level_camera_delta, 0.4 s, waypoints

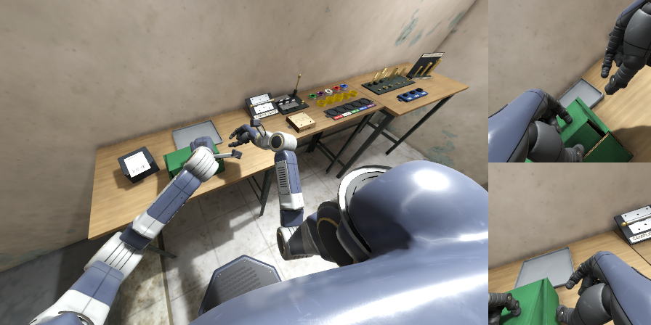R -52 483 479, -81 59 2, 0 -2 100, 15, tips 15 26 125, 15 68 125, 6 44 74, -10 40 66, -22 39 60. L -137 501 419, -8 95 31, 23 32 -92, 21, tips 16 -23 124, 15 -73 125, 6 -44 74, -10 -40 66, -22 -39 59. Base. Camera 625, 0 80 60, 100 0 0

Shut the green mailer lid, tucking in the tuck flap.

R473488526500479485499t500500500i500499500m500500500r500501499l500500500 L502517494469500493502t499503500i500501500m500500500r500500500l500501500 B500501500
